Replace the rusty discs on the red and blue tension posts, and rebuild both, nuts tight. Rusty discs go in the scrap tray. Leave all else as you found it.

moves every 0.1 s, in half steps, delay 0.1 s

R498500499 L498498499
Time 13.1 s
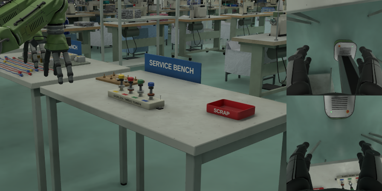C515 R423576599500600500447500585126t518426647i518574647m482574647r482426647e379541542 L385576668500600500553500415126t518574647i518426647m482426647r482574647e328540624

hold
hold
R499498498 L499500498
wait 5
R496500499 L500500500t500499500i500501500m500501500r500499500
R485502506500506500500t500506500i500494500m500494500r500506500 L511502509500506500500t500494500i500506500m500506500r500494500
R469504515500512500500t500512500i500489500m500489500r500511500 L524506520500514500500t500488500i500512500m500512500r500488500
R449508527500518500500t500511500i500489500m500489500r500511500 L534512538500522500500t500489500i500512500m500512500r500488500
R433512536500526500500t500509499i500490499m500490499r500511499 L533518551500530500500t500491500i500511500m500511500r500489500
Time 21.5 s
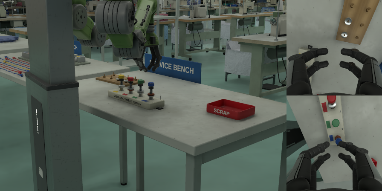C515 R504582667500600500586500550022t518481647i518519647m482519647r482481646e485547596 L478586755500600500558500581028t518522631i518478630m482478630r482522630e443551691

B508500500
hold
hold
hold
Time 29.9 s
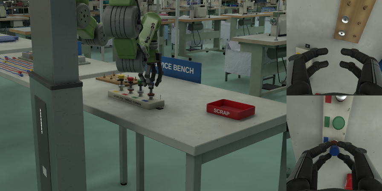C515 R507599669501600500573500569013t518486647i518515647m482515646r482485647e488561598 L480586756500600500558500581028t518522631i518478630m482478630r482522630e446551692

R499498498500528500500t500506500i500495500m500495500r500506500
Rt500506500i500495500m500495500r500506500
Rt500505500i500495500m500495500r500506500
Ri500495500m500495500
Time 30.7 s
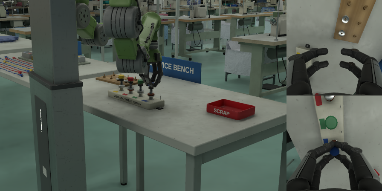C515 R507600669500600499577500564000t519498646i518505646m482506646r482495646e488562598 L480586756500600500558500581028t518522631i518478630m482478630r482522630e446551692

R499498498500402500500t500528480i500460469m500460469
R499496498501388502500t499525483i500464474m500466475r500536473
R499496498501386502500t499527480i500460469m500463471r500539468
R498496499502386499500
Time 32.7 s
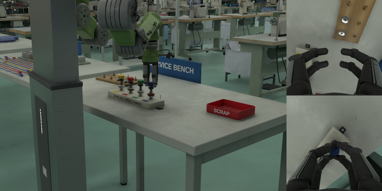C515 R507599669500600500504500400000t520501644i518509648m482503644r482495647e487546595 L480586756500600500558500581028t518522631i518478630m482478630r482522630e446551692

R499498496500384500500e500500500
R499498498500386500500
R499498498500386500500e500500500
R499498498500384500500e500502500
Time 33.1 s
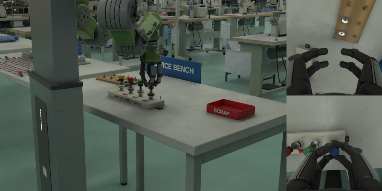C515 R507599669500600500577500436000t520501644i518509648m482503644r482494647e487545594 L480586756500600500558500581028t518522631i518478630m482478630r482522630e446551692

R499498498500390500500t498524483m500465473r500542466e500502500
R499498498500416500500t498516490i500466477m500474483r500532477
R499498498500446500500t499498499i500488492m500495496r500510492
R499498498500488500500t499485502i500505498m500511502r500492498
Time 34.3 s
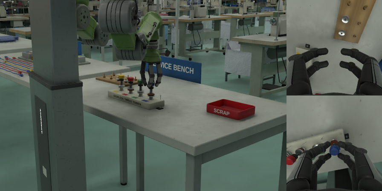C515 R507599669500600500525500403017t518484647i518516647m482517647r482484646e488551595 L480586756500600500558500581028t518522631i518478630m482478630r482522630e446551693

R498498499500616500500
R499498498500614500500
R499500498499614498500
R499500498500614500500
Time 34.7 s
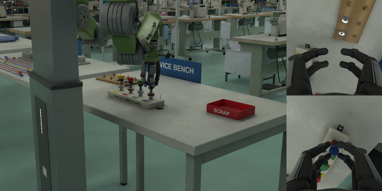C515 R507599669500600500454500411016t518484647i518516647m482516647r482484646e488554596 L480586756500600500558500581028t518522631i518478630m482478630r482522630e446551692

R499500498500614500500
R499500498500614500500
R499500496500614500500
R499498496500614500500e501506502
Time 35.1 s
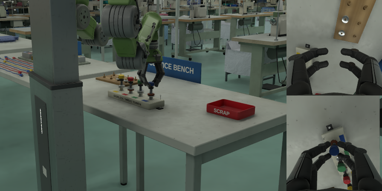C515 R507599669500600500401500484016t518484647i518516647m482516647r482484646e488559597 L480586756500600500558500581028t518522631i518478630m482478630r482522630e446551692

R499498498500614500500e500498500
R499500498500614500500e500498500
R499500498500616500500e500500500
R499498498500616500500
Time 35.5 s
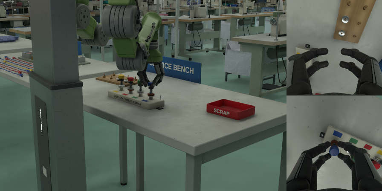C515 R507599669500600500421500562016t518484647i518516647m482516647r482484646e488559597 L480586756500600500558500581028t518522631i518478630m482478630r482522630e446551692

R499498498500614500500e500502500
R499500498500614500500e500500500
R499500496500614500500e499500498
R499500496500616500500e500502500
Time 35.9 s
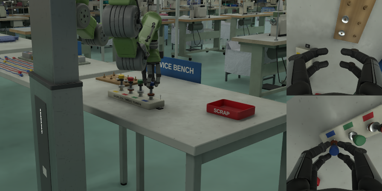C515 R507599669500600500482500598016t518484647i518516647m482516647r482484646e488560598 L480586756500600500558500581028t518522631i518478630m482478630r482522630e446551692

R499498496500614500500e500500500
R499498498500614500500e500502500
R499500498502610499500t500504500i500497500m500496500r500502500
R499500498502586499500t500506500i500495500m500494500r500504500
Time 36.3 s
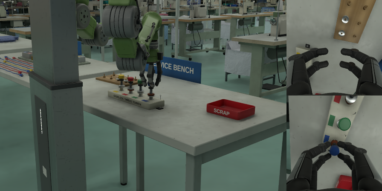C515 R507599668500600500567500574015t518484647i518515647m482516647r482484646e488561598 L480586756500600500558500581028t518522631i518478630m482478630r482522630e446551692

R499498498500554500500t500506500i500495500r500504500
R499498498500526500500t500506500i500495500m500494500r500504501
Rt500506500i500495500m500494500r500505500
Rt500506500i500495500m500494500r500505500
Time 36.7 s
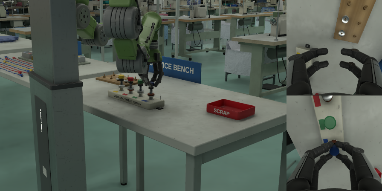C515 R507599669500600500584500554003t518491647i518510647m482510647r482488647e488562598 L480586756500600500558500581028t518522631i518478630m482478630r482522630e446551692

Ri500495499m500494499r500506499
R499500496500498500500i500496500r500505500
R499500496500484500500t500508496i500489495m500488494r500509496
R499500498500464500500t500516491i500477488m500476487r500521489
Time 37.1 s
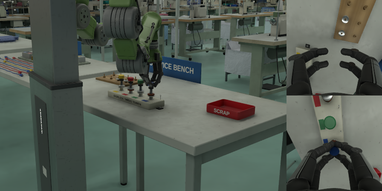C515 R507599669500600500581500558000t519495648i518507648m482507647r482493647e488562598 L480586756500600500558500581028t518522631i518478630m482478630r482522630e446551692

R498498499500432500500t500518490i500474485m500474485r500523487
R497498497500404500500t499523486i500467478m500467478r500530480
R497498497500388500500t499524485i500465477m500466477r500532479
R499498498500384500500t499526483i500462473m500463473r500535475
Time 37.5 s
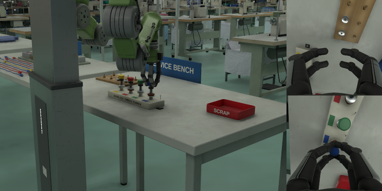C515 R507599669500600500532500595000t519498646i518505646m482502646r482496645e488559597 L480586756500600500558500581028t518522631i518478630m482478630r482522630e446551692

R499496498500384500500t500526481i500461470m500462470r500536472
R497496497500386500500t500528480i500459468m500461468r500538470
R498498499500386500500
R498498499500386500500t499528480i500458467
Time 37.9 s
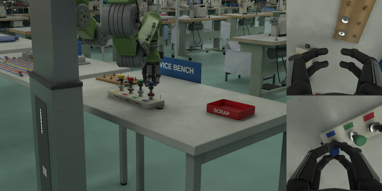C515 R507599669500600500452500588000t520499645i518505646m482502645r482495645e488556597 L480586756500600500558500581028t518522631i518478630m482478630r482522630e446551692

R499498496500386500500
R499498496500386500500
R499498496500386500500
R499498496500384500500
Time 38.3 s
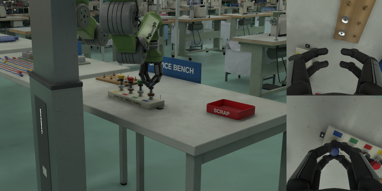C515 R507599669500600500403500525000t520500644i518506647m482502645r482495645e488552596 L480586756500600500558500581028t518522631i518478630m482478630r482522630e446551692

R499498496500384500500
R499498496500386500500
R499498496500386500500
R499498496500384500500
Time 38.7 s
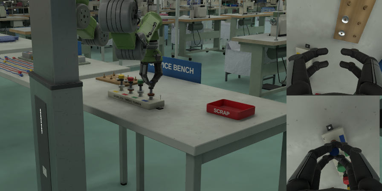C515 R507599669500600500416500445000t520501643i518506647m482502645r482495645e487549595 L480586756500600500558500581028t518522631i518478630m482478630r482522630e446551692

R499498496500384500500t499524483
R499498496500386500500
R499498496500386500500
R499498496500386500500t498525483i500456465e499496498
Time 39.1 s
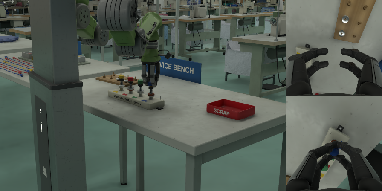C515 R507599669500600499484499401000t520502643i518508648m482501645r482494645e487545595 L480586756500600500558500581028t518522631i518478630m482478630r482522630e446551692

R499498498501384502500
R499498498501384502500e500504500
R499498496502386499500i500455464e500506500
R499498496502386499500
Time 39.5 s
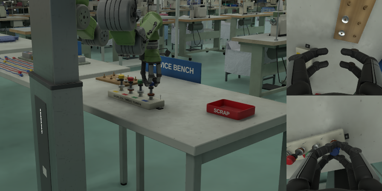C515 R507599669500600500562500421000t520503643i518509649m482502645r482493646e487546594 L480586756500600500558500581028t518522631i518478630m482478630r482522630e446551692

R499498498500386500500
R499498498500390500500t498523484i500455465m500463469
R499498498500414500500t499514490i500464475m500472480r500530480
R499498498500448500500t499496500i500487491m500495495r500509495
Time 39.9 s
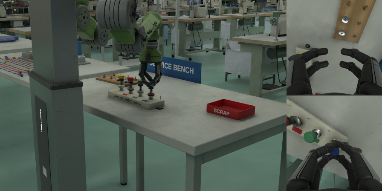C515 R507599669500600500599500485000t520502643i518509649m482502645r482494646e487543594 L480586756500600500558500581028t518522631i518478630m482478630r482522630e446551693

R499498498500490500500t499483504i500504498m500512501r500493501
R499498498500526500500t499483503i500507498m500514501r500490501
R498496499500566500500t499485503i500511501m500514502r500488502
R497498497500598500500t499493501i500508501m500510502r500492501
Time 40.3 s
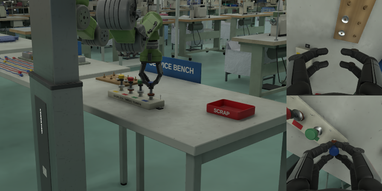C515 R507599669500600500596500471012t519485646i518514646m482514646r482486646e487543594 L480586756500600500558500581028t518522631i518478630m482478630r482522630e446551693

R499500496502612499500t499499501i500503501m500503501r500497501
R499500498502614499500
R499500498500614500500t500501500i500499500m500499500r500501500
R499498498500616500500m500499500
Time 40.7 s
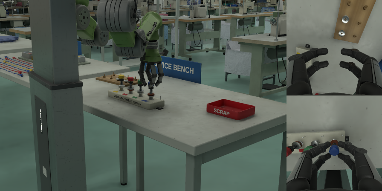C515 R507599669500600500544500410017t518484647i518517647m482517647r482483647e487548595 L480586756500600500558500581028t518522631i518478630m482478630r482522630e446551693

R499500498500616500500
R499500498500614500500
R499500496500614500500
R499498496500614500500
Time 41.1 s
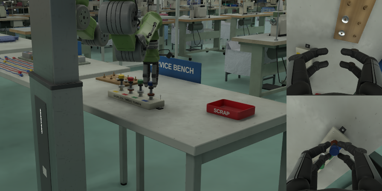C515 R507599669500600500473500404016t518484647i518516647m482516647r482484647e488551595 L480586756500600500558500581028t518522631i518478630m482478630r482522630e446551693

R499498498500614500500
R499500498500614500500
R498500499500614500500
R498498499500616500500
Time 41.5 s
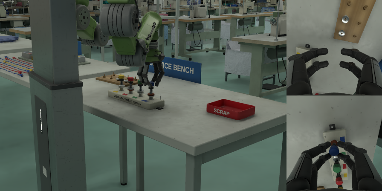C515 R507599669500600500407500464016t518484647i518516647m482516647r482484647e488557596 L480586756500600500558500581028t518522631i518478630m482478630r482522630e446551693

R499498498500614500500
R499500498500614500500
R499500498500614500500e501504504
R499500498500614500500
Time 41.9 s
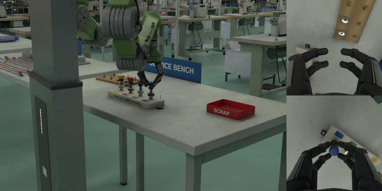C515 R507599669501600500410501544016t518484647i518516647m482516647r482484647e488560597 L480586756500600500558500581028t518522631i518478630m482478630r482522630e446551692

R499500496500614500500e500498500
R499500496500616500500e500498500
R499498498501614502500e499496498
R499498498502614499500e500500500
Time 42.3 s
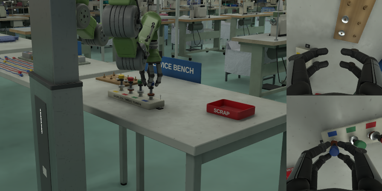C515 R507599669500600499472500596016t518484647i518516647m482516647r482484647e488559597 L480586756500600500558500581028t518522631i518478630m482478630r482522630e446551692

R499498498502614499500e499502498
R499500498500616500500e501502502
R501500498500616500500
R499498498500610500500t500503500i500497500m500497500r500503500e501510504
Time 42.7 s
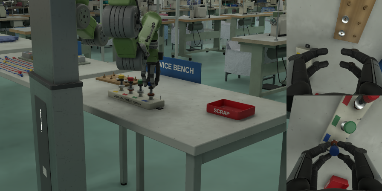C515 R507599669500600500552500585016t518484647i518516647m482516647r482484647e488560598 L480586756500600500558500581028t518522631i518478630m482478630r482522630e446551692

R499498496500584500500t500505500i500495500m500495500r500505500
R499500496500554500500t500505500i500495500m500495500r500505500
R499500498500526500500t500505500i500495500m500494500r500505500
Rt500505500i500495500m500494500r500505500
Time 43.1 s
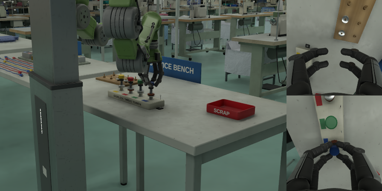C515 R507599669500600500583500555005t518490647i518511647m482511647r482489647e488562598 L480586756500600500558500581028t518522631i518478630m482478630r482522630e446551692

Rt500505500i500495500m500494500r500505500
R499498496502500499500t500500499i500494500m500494500r500506500
Rt500512494i500483492m500482491r500517492
Rt500524486i500468479m500467478r500532479
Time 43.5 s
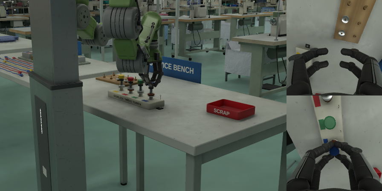C515 R507599669500600500584500554000t518493646i518506647m482506647r482494647e488562598 L480586756500600500558500581028t518522631i518478630m482478630r482522630e446551692

R499500498500498500500t500525485i500466476m500465475r500534476
R498498499500484500500t500521488i500470480m500472481r500528481
R498496499500464500500t499519489i500469479m500470480r500529480
R499496498500430500500m500470479r500530479
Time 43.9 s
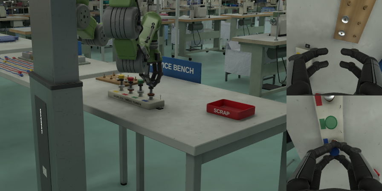C515 R507599669500600500577500564000t519498644i518505646m482503645r482497645e488561598 L480586756500600500558500581028t518522631i518478630m482478630r482522630e446551692

R499496498500402500500t499522486i500465474m500466475r500533475
R499498498500390500500t499523485i500463471m500465473r500535473
R498498499500386500500t499524483i500460468m500462470r500538470
R498496499500384500500
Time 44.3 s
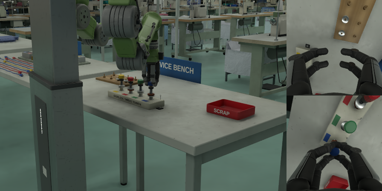C515 R507599669500600500523500597000t519499644i518505646m482503645r482496645e488559597 L480586756500600500558500581028t518522631i518478630m482478630r482522630e446551692

R498496499500384500500
R498498499500386500500
R498498499500386500500
R498496499500386500500t499522485
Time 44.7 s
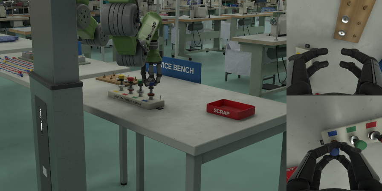C515 R507599669500600500435500576000t519501642i518506647m482503645r482496645e488555596 L480586756500600500558500581028t518522631i518478630m482478630r482522630e446551692

R497498497500386500500i500459467
R497498497500384500500
R497498497500384500500i500458466
R497498497500386500500
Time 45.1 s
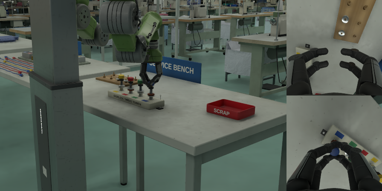C515 R507599669500600500400500504000t519501642i518507648m482503645r482496645e488551595 L480586756500600500558500581028t518522631i518478630m482478630r482522630e446551692

R497498497500386500500
R497498497500386500500r500539469
R497498497500384500500
R497498497500386500500
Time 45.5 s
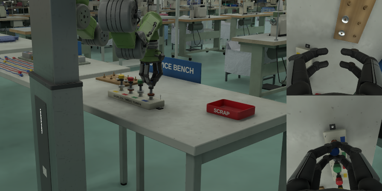C515 R507599669500600500430500429000t520501642i518508648m482503645r482496646e487548595 L480586756500600500558500581028t518522631i518478630m482478630r482522630e446551692

R499498496500386500500
R499498496500384500500e500490500
R499498496500384500500e500498500
R499498496500386500500e500504500
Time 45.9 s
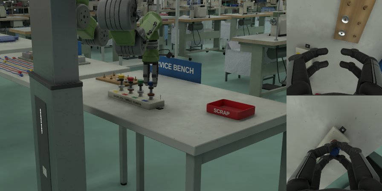C515 R507599669500600500505500400000t520501642i518508648m482502645r482495646e487546595 L480586756500600500558500581028t518522631i518478630m482478630r482522630e446551692

R499498496500386500500
R499498496500386500500e500498500
R499498496500384500500
R499498498500384500500e500504500 Le500498500
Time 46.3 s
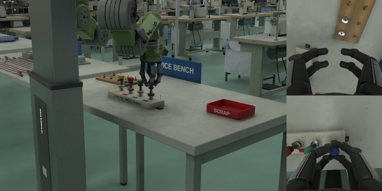C515 R507599669500600500569500428000t520501642i518508648m482502644r482495646e487545594 L480586756500600500558500581028t518522631i518478630m482478630r482522630e446551692

R499498498500390500500t499521486i500458467m500464471
R499498498500416500500t499513492i500467477m500474482r500530479
R499498498500448500500t499496501i500489492m500496496r500508494 L499498498
R499498498500488500500t499485504i500506498m500512502r500492500
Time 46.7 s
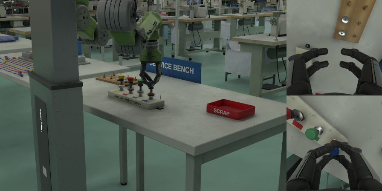C515 R507599669500600500600500491000t520500642i518508648m482502644r482494646e487544594 L480586756500600500558500581028t518522631i518478630m482478630r482522630e446551692

R499498498500526500500t499484504i500508499m500514502r500490500
R498496499502568499500t499485504i500511502m500514503r500487502
R497498497502598499500t500493502i500508502m500511502r500490502
R499500496500612500500t500498501i500503501m500504501r500497501
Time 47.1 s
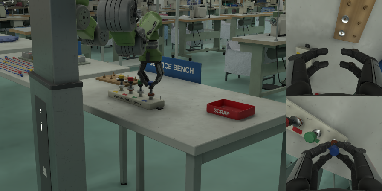C515 R507599669500600500592500462015t518484646i518515647m482515646r482485646e487545594 L480586756500600500558500581028t518522631i518478630m482478630r482522630e446551692

R499500498500614500500t500501500i500501500m500501500
R499498498500616500500i500499500m500498500
R499498498500616500500r500501500
R499500498500614500500m500499500
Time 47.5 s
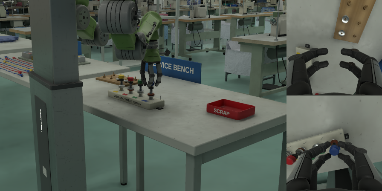C515 R507599669500600500534500406017t518484647i518516647m482517647r482483647e487550595 L480586756500600500558500581028t518522631i518478630m482478630r482522630e446551692

R499500498500614500500
R499498498500614500500
R499498498500614500500
R499500498500614500500
